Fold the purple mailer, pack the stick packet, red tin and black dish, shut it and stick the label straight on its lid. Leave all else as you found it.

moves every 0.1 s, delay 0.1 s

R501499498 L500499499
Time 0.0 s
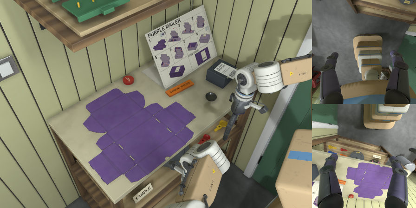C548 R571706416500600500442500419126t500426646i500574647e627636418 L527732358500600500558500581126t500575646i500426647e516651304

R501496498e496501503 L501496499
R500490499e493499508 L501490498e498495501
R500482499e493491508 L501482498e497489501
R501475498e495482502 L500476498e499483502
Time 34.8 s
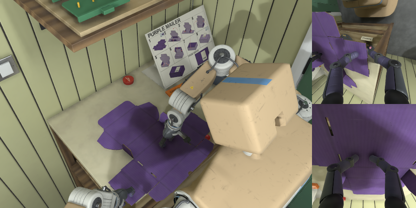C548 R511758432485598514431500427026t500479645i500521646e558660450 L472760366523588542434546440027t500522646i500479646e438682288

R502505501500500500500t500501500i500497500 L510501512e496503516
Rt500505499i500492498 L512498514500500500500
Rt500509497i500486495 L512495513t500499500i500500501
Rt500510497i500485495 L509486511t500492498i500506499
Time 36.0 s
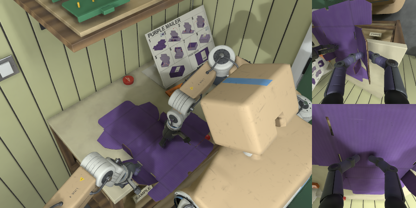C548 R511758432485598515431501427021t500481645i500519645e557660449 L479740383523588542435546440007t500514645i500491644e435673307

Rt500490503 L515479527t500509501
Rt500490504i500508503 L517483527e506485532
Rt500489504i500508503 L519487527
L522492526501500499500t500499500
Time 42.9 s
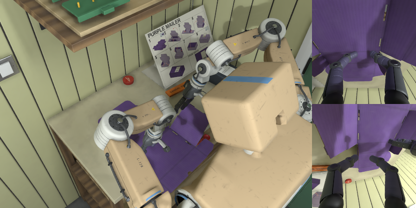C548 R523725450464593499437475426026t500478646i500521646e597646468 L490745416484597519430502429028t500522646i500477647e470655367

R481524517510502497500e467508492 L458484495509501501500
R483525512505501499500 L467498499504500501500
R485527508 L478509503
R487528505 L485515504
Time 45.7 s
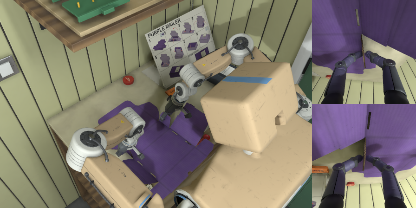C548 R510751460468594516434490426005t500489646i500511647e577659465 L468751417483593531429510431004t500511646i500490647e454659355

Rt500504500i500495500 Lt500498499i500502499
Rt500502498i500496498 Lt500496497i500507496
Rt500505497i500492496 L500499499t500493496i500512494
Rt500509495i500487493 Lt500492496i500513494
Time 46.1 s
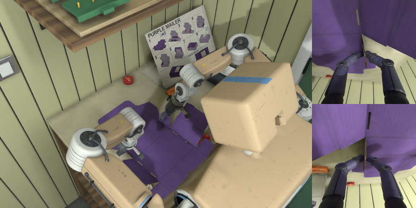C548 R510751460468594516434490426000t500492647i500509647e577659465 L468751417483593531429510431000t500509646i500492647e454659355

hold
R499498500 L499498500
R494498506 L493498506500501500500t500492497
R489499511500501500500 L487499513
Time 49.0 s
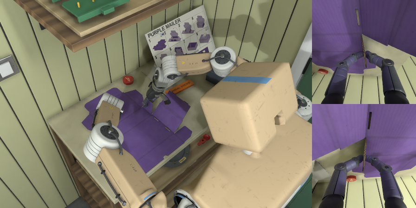C548 R489751481469593518429490430000t500492646i500508646e562666455 L445751440484593532424510435000t500509646i500493647e464666365

Rt500493500i500507500 Lt500506500i500493500
Rt500488500i500513500 Lt500512500i500487500
Ri500510500 Lt500510500
Lt500505500i500493500
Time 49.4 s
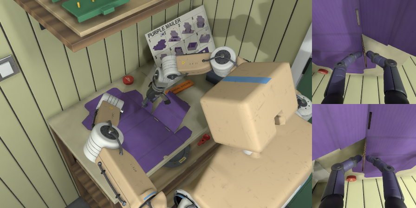C548 R489751481469593518429490430014t500484646i500515646e562666455 L445751440484593532424510435014t500516646i500486647e464666365

Lt500501500
hold
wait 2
R502495498 L501495498
R503484497 L502484497
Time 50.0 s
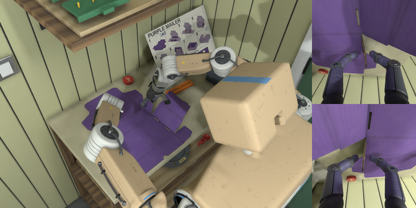C548 R489751481469593518429490430026t500478646i500521646e562666455 L445751440484593532424510435026t500522646i500479647e464666365

R505472496 L504473495
R507465493 L506466492500500499500
R512463489497499501500 L509464485501501497500
R525464480491497503500e534475517 L517465472503503491500e475474468
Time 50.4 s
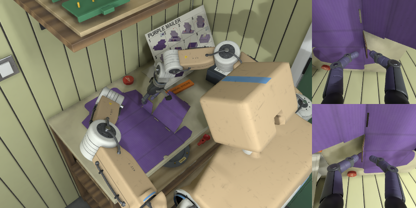C548 R491741480469593518429490430026t500478646i500521646e565659456 L446741439485593532425510435026t500522646i500479647e462660363

R537469472486495506500e552480526 L524469459504504485500e464478452
R546476466484495507500 L529476450505505483500
R549485464484495506500 L530485447504505483500
R553494463486496505500 L532495444503504485500
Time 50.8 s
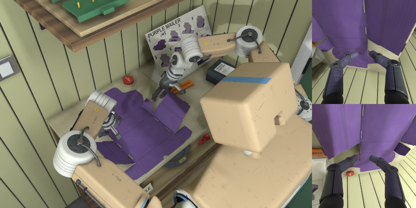C548 R504729469461592501434473429026t500478646i500521646e585651466 L455729424502592539424527440026t500522646i500479647e448651343

R556501462488497504500 L533501441503503487500e477511445
R555505464489498502500 L531505442502502489500
R548509471491498502500e546513503 L525509448501502492500
R534516484 L513516463500502495500
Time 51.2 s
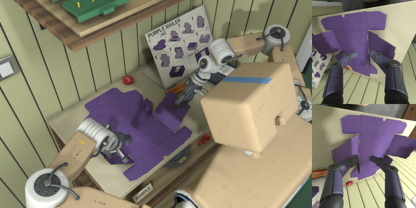C548 R526728453456588485439458433026t500478646i500521646e611656473 L469728401519588543428543445026t500522646i500479647e438655319

R523526495498499501500 L503526477500501498500
R515538502500499501500 L497537485501501500500
R511539503501500501500 L497539489502500501500
R507524501 L498525493
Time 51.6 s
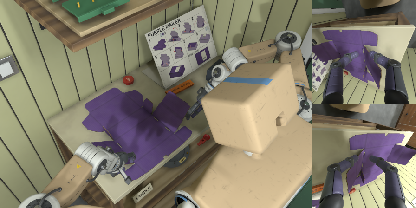C548 R537739450454586481441454433026t500478646i500521646e622663473 L472739389523587544429546447026t500522646i500479647e435663310

R503506499501500501500
hold
hold
hold
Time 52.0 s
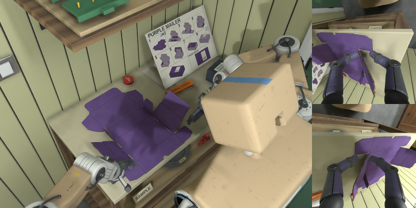C548 R539745450453586482442454433026t500478646i500521646e623667474 L471745388522586545429546447026t500522646i500479647e435667308

hold
R499499499 L501499500
L501499501
hold
hold
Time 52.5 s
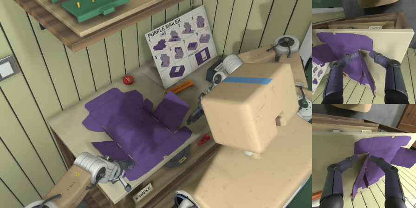C548 R538745450453586482442454433026t500478646i500521646e623667474 L471745388522586545429546447026t500522646i500479647e435667309

R497512502 L498512503
R493525503 L497525507e499513512
R492528502 L497529507
R495521500 L500522505
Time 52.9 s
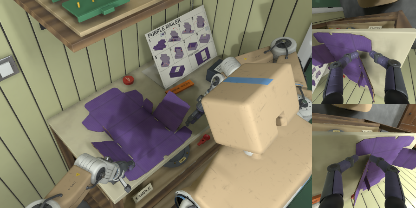C548 R537751451453586481442454433026t500478646i500521646e620670474 L470751390522586545429546447026t500522646i500479647e435670311

R496512496 L504512503
R495504493 L507503504
R493501492 L509501505t500503501
R493499493t500498501 L509500506
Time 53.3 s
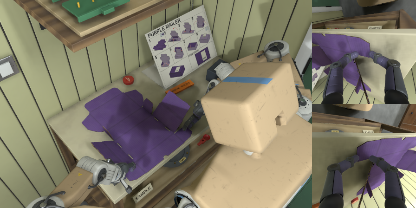C548 R534757450453586482442454433024t500480645i500521646e617674475 L471757392522586545429546447024t500519645i500479647e435674314

R493494494 L508496505t500503501
R494490494t500501501 L507491505t500501501
R494485494e495490500 L506485505t500498501e500498502
R495480493t500507499e498492500 L507480505t500494500e501488504
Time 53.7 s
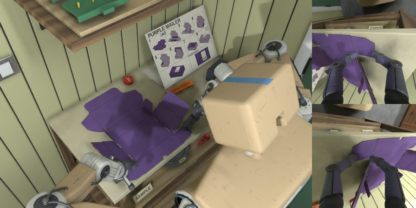C548 R532755449454587483441455433032t500472647i500521646e614673475 L473755394521587545428545446033t500528647i500479647e435673317

R493477491t500510498e493487499 L510478506t500490498e502483508
R490476488t500512498 L513476509501501499500t500487497
R486478485t500514497 L517478512t500484497
R483483482t500516496 L520482516t500481496
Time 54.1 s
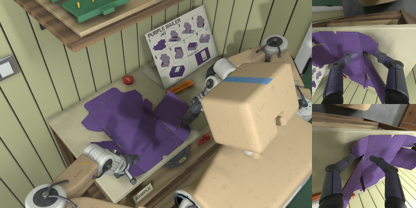C548 R530747447454587483441456433035t500469648i500521646e612666475 L475747396521587544428544446038t500534648i500479647e436667320

R479488479t500517496 L523487519t500479495
R478496477t500516497 L526495521t500478495
R481503479t500505500 L526504520t500487497
R483504481t500497502 L523505517t500499501
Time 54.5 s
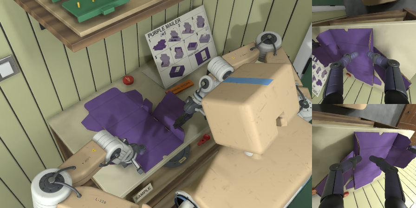C548 R522741440454587483441455432015t500489642i500521646e603663474 L482741403521587544428544447015t500511642i500479647e439663329

R486509483t500493503 L518509512t500505503
R488515486t500490504 L514514510t500510504
R490518488t500488504 L512516509t500511503
R490517489t500489503 L513516510
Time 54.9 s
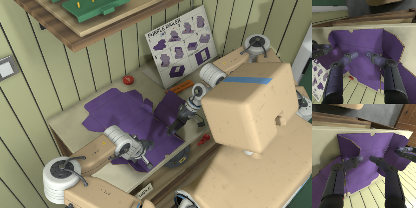C548 R516745434453586482442454433016t500488644i500521646e593666472 L489745409522587545428546447018t500514644i500479647e441666338

R491516490t500491502e484509496 L511515508e507510514
R493513492t500493501 L509514506t500502500
R497503495 L504503503
R500492498 L502492500
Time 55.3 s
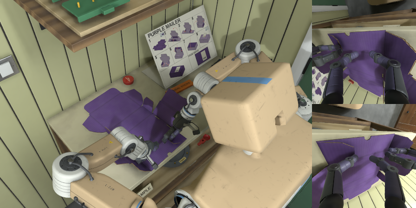C548 R512752430453586482442454433028t500476647i500521646e587670471 L493753413522586545429546447026t500521646i500479647e444671344

R502479500 L499479498
R503470502t500501500 L498470496
R506464504t500503500 L495464494
R507463505 L494463492
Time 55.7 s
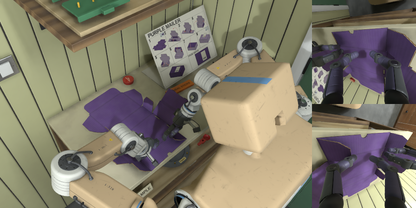C548 R512746430453586482442454433029t500475647i500521646e588666471 L493746413522586545429546447027t500522646i500479647e444666342

R506476503t500502499 L496476495
L499490498
hold
hold
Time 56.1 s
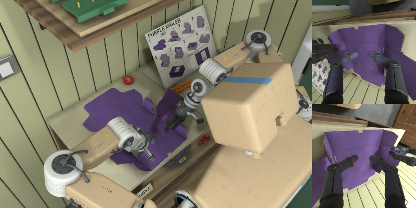C548 R514736432453586482442454433026t500478646i500521646e592660471 L491736411522586545429546447027t500522646i500479647e443660338

hold
hold
L489501484500498500500e493499484
L476503470500496500500e486501466
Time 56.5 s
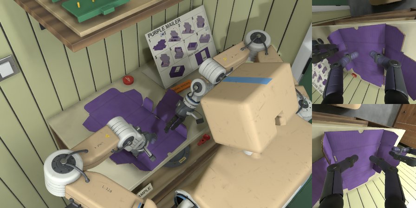C548 R514736432453586482442454433026t500478646i500521646e592660471 L491736411522586545429546447027t500522646i500479647e443660339

L470505463500495500500e483505456
L472509464500496500500e486509457
L479519474
R501499500 L488529485
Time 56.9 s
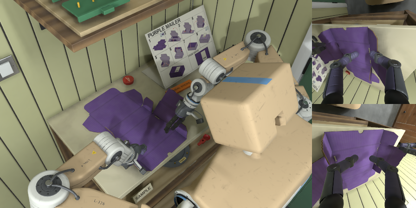C548 R514736432453586482442454433026t500478646i500521646e592660471 L480738398519586547432546443027t500522646i500479647e437661322

L498527497
L506517505
L512507511
L515500514
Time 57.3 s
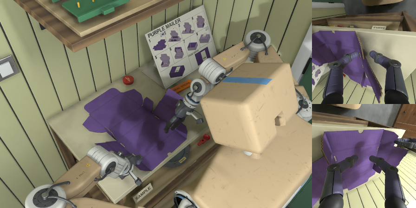C548 R514736432453586482442454433026t500478646i500521646e592660471 L478749395520586547432546443027t500522646i500479647e436669320

L516494514
L516489514
L516488515
L516489515
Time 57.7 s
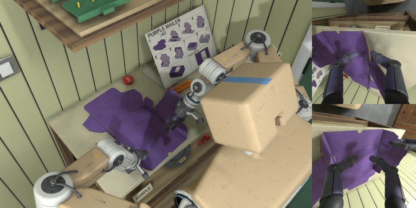C548 R514736432453586482442454433026t500478646i500521646e592660471 L484748401519586546432546443027t500522646i500479647e438668329

L517493516
L517497516e510496522
L517501516
L516504514
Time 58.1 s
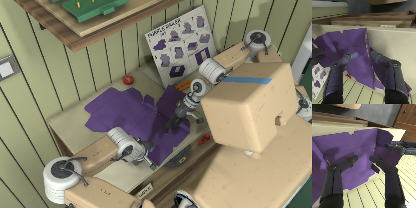C548 R514736432453586482442454433026t500478646i500521646e592660471 L491745408519586546432546443027t500522646i500479647e442666339

L514510513t500499500
L512514511
L510515508
L507513505
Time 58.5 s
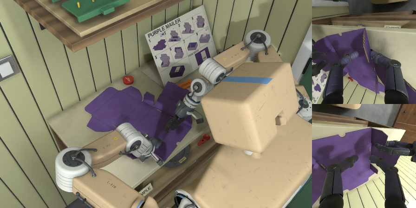C548 R514736432453586482442454433026t500478646i500521646e592660471 L497749415519587546432546443026t500522646i500479647e446669347

L504503502
L501491500
L499478498
L498470496
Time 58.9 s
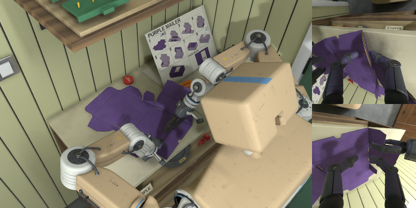C548 R514736432453586482442454433026t500478646i500521646e592660471 L498751416519586547432546443026t500522646i500479647e447671349

L496464494e498472491
L494464492
L496475494
hold
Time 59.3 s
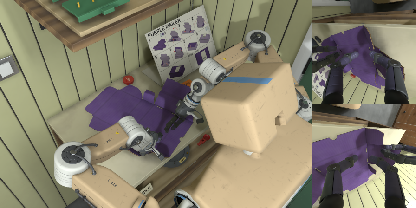C548 R514736432453586482442454433026t500478646i500521646e592660471 L496738414519586547432546443026t500521646i500479647e446660345

hold
hold
R500505514506497495500 L502499497500497500500
R500512529512495490500 L504500495500493500500
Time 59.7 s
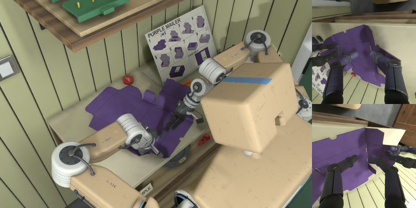C548 R514736432453586482442454433026t500478646i500521646e592660471 L496736414519586547432546443026t500521646i500479647e446659344

R499518541516493486500e472490488 L505501494500491500500
R500521546519492485500e466490484 L505502493500490500500
R500523545519492485500 L505502492500490500500
R500523537516493488500 L504503492500491501500
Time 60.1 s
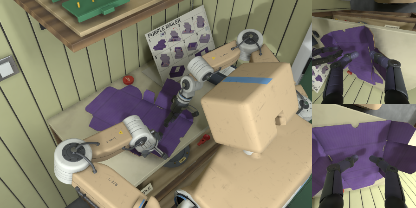C548 R514744449471596497443480420026t500478646i500521646e582656467 L497737412514586549440546435026t500521646i500479647e448658346

R501522523510496492500 L502505493500494501500
R501521510505498496500 L500507493
R501519502 L498511492
R501518500 L496516491
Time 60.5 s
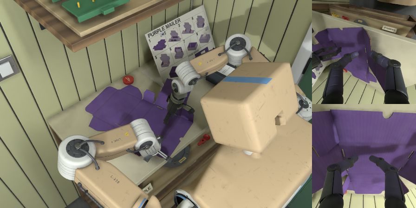C548 R514753460482598510448499415026t500478646i500521646e574659463 L498739409509586550445546430026t500521646i500479647e449659349

R501514499 L497517493
R500509499 L499516497
R501506499 L504513504
R501506499t500504500i500494499 L508510511
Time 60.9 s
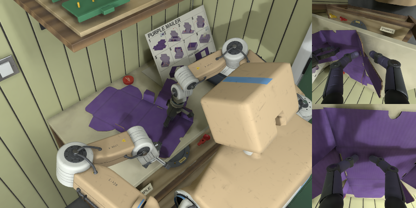C548 R514758460482598511448500415026t500478645i500521646e572663463 L497746407509586549445546430026t500521646i500479647e447665347

Rt500509498i500487496 L510504516
Rt500514496i500479493 L512498518
Ri500485494 L512492517
R500504496499500501500t500494503i500512504 L511488515
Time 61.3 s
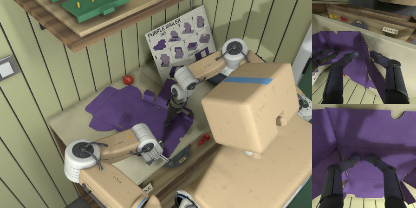C548 R514759461483598512448501415009t500483643i500509642e572663463 L500749413509587549445545430026t500521646i500479647e451668353

Rt500488505 L511488516e513491513
Rt500486505 L512490517e514492513
Rt500487505i500509503 L512495519e514497513
Rt500486505i500509503 L513499519
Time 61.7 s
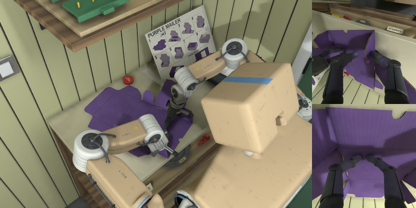C548 R514759460482598511448500415014t500484644i500515644e572663463 L505745420509587549445545430027t500522646i500479647e456664359

Rt500486505i500509503 L513503519
Rt500485505i500509503 L512506517
Rt500484505i500509503 L510511515
Ri500509503 L509514512
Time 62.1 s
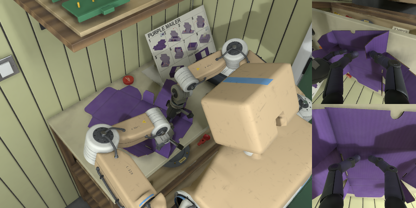C548 R514758459482598511448500415019t500482645i500518646e572663463 L510746428509587549445545430027t500522646i500479647e463666364

Rt500484504i500509502 L507515509
Rt500483503i500509502 L505512507
L503502503
Rt500484503 L501489500
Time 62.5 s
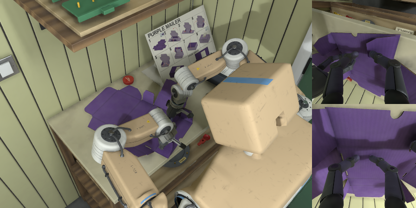C548 R514758460482598511448500415024t500480646i500521646e572663463 L512753432509587549445545430026t500521646i500479647e466671368

L500477498
L498471496
L496466494e494475492
L495465492e495472491
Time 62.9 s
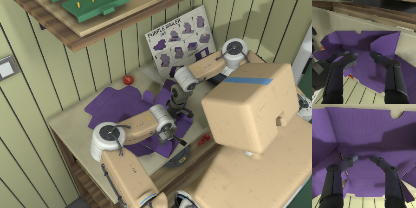C548 R514758460482598511448500415028t500477646i500522646e572663463 L512745432509586550445546430026t500521646i500479647e465666367

L497476494e496482493
Rt500487504
Ri500507503
Rt500488503
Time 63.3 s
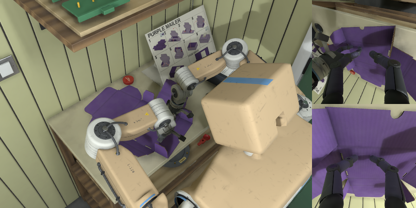C548 R514758460482598511448500415028t500477646i500522646e572663463 L511735430509586550445546430026t500521646i500479647e464659364

Rt500489503i500505502
hold
Rt500490503
hold
